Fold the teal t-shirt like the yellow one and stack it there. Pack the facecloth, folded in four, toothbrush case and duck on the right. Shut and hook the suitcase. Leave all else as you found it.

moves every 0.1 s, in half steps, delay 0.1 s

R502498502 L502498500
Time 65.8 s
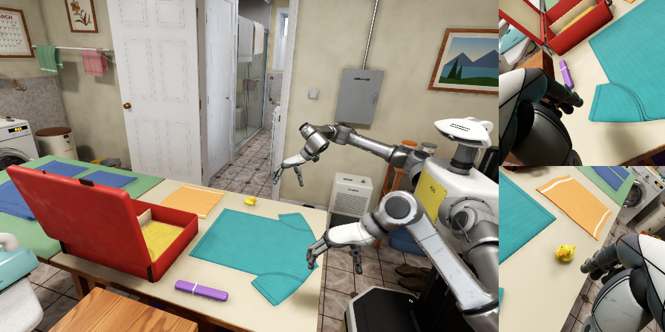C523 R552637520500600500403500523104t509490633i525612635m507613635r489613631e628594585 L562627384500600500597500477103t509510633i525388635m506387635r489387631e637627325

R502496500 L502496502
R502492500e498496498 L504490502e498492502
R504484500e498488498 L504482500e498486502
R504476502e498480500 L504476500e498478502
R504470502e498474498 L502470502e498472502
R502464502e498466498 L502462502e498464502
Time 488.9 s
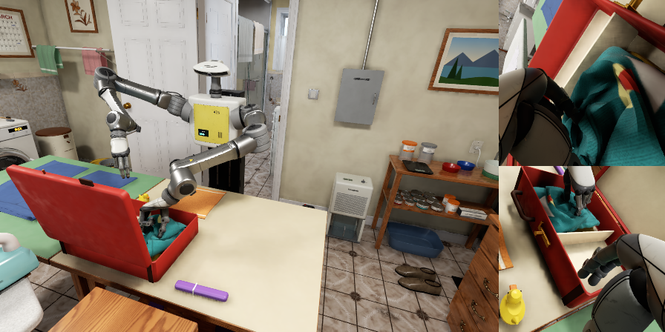C523 R365628519500600500533500406085t510500634i525602636m507602635r489543571e313540611 L417654444489593464595500470039t512488634i516411635m506453580r489456572e511578504

Lt498511500i500488500
Lt498511500i500489500
Lt498511500i500489500
Lt498511499i500489499
Lt499509499i501490498
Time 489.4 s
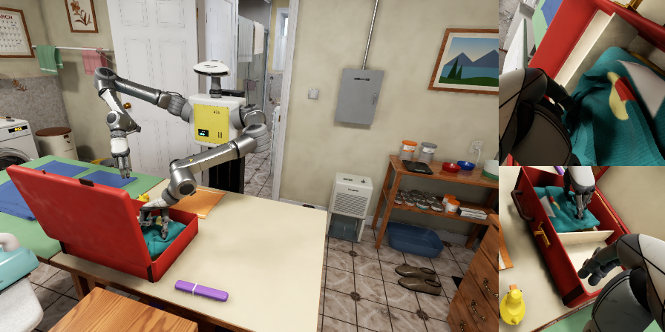C523 R365628519500600500533500406085t510500634i525602636m507602635r489543571e313540611 L417653444489593464595500470068t509506634i516391635m506453580r489456572e511578504

Li500492498
Li501495498
Li500498499
Li500501501
Li500502501
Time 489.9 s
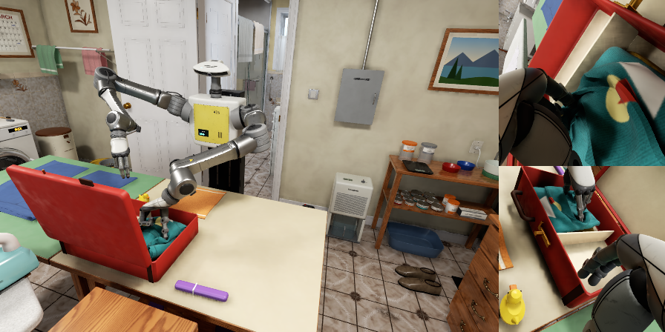C523 R365628519500600500533500406085t510500634i525602636m507602635r489543571e313540611 L417653444489593464595500470074t509510633i516386633m506453580r489456572e511578504

hold
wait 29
L503498501
L502498499
hold
L499498498
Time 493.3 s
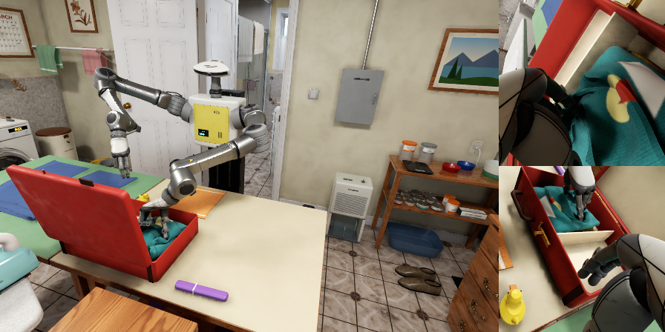C523 R365628519500600500533500406085t510500634i525602636m507602635r489543571e313540611 L417654443489593464595500470074t509510633i516387634m506453580r489456572e511579504

hold
L501498497
hold
L501496497
L501496497
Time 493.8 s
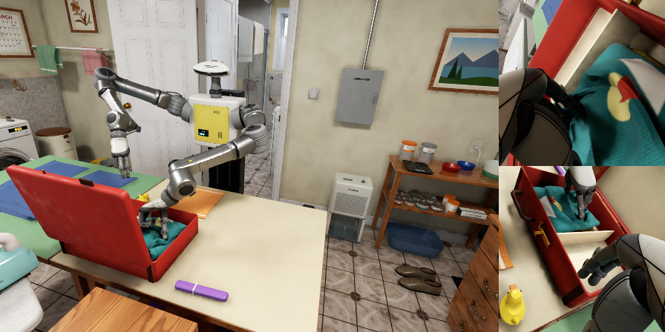C523 R365628519500600500533500406085t510500634i525602636m507602635r489543571e313540611 L417654442489593464595500470074t509510633i517387634m506453580r489456572e510579504

L501498496
L501498497
L501496497
L501496496
L501496496
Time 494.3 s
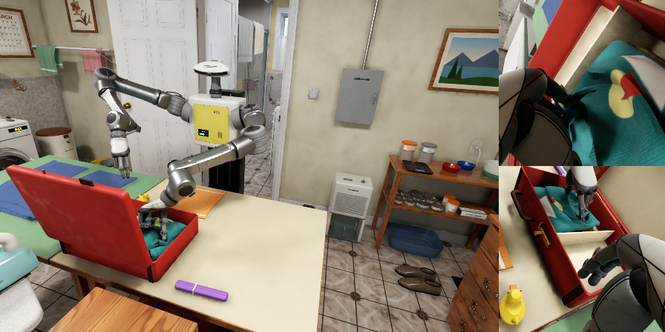C523 R365628519500600500533500406085t510500634i525602636m507602635r489543571e313540611 L417653441489593464595500470074t509510633i517387634m506453580r489456572e509580504

L501498496
L501498496
L501498496
L501498497
L499498496
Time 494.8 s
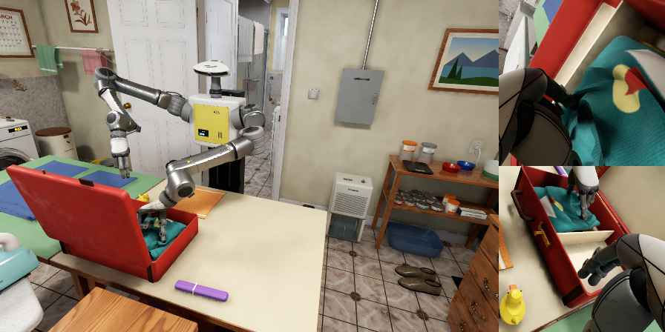C523 R365628519500600500533500406085t510500634i525602636m507602635r489543571e313540611 L416653439489593464595500470074t509510633i517387634m506453580r489456572e507581504

L501496496
L500496494
L500496494
L500498494
L500498494
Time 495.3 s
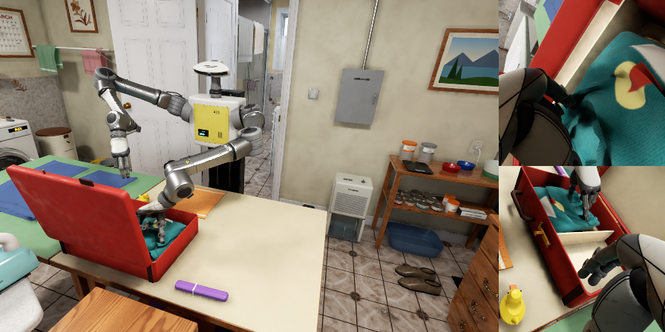C523 R365628519500600500533500406085t510500634i525602636m507602635r489543571e313540611 L416653437489593464595500470074t509510633i517387634m506453580r489456572e505582504

L500498494
L499496492
L499496492
L499496492
L497498492
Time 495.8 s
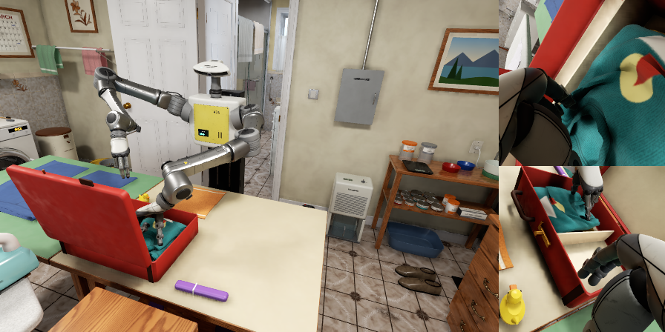C523 R365628519500600500533500406085t510500634i525602636m507602635r489543571e313540611 L415653435489593464595500470074t509510633i517387634m506453580r489456572e502584504

L497496492
L499496492
L499496492
L499496492
L499496490
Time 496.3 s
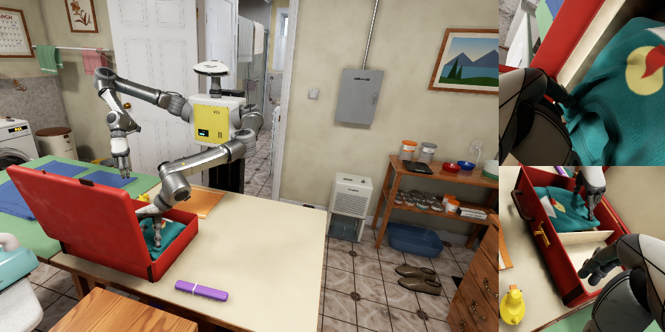C523 R365628519500600500533500406085t510500634i525602636m507602635r489543571e313540611 L414653432489593465595500470074t509510633i517387634m506453580r489456572e497585505

L499496490
L497496492
L501496496
hold
hold
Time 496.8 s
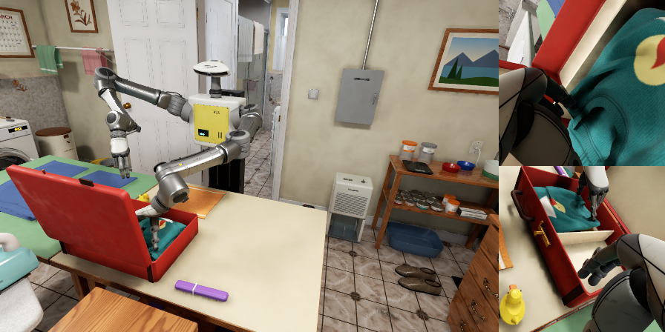C523 R365628519500600500533500406085t510500634i525602636m507602635r489543571e313540611 L413652429489593465595500470074t509510633i517387634m506453580r489456572e492586506

hold
hold
hold
L506496504
hold
hold
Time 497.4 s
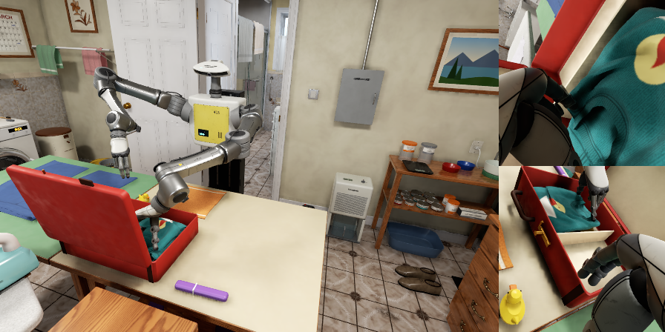C523 R365628519500600500533500406085t510500634i525602636m507602635r489543571e313540611 L414652429489593464595500470074t509510633i517387634m506453580r489456572e493586505

hold
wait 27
L503500503498500501500
L502500499496500501500
L501502496494500502500
L498502494494500502500
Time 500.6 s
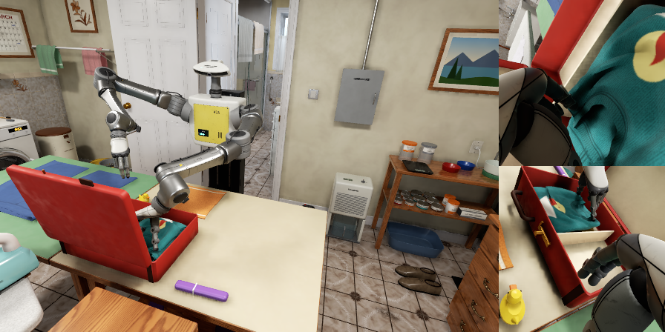C523 R365628519500600500533500406085t510500634i525602636m507602635r489543571e313540611 L413653428488592462595500470074t509510633i517387634m506453580r489456572e493587506

L498504494494500502500
L500504494494500502500
L501502496494500502500
L501500497
hold
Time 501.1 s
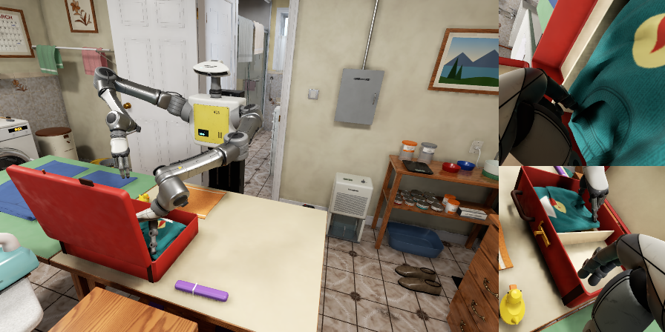C523 R365628519500600500533500406085t510500634i525602636m507602635r489543571e313540611 L412654425487590459595500470074t509510633i517387634m506453580r489456572e491588506

L501498504498500501500
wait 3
L504498505
hold
hold
L504486505
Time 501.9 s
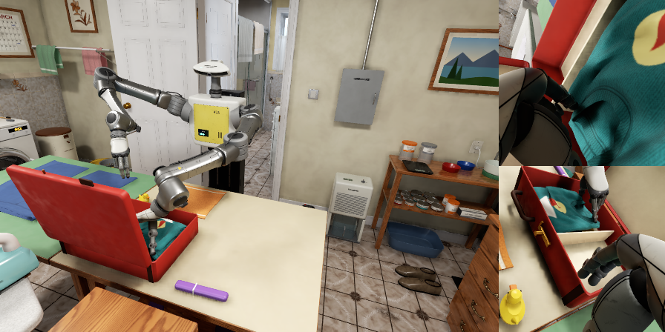C523 R365628519500600500533500406085t510500634i525602636m507602635r489543571e313540611 L412654425487590458595499470074t509510633i517387634m506453580r489456572e491589506

L504476505e498484501
L504464507e504476499
L505460509
L508456512
L508458516
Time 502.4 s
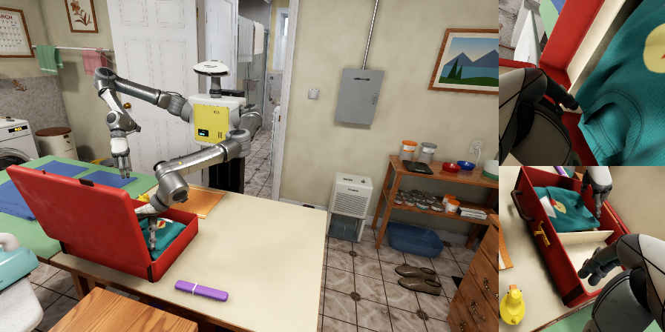C523 R365628519500600500533500406085t510500634i525602636m507602635r489543571e313540611 L413648426487590458595499470074t509510633i517387634m506453580r489456572e495583505

L508456516
L508460518
L506466519501500502500
L508472516e512480498
L506484511
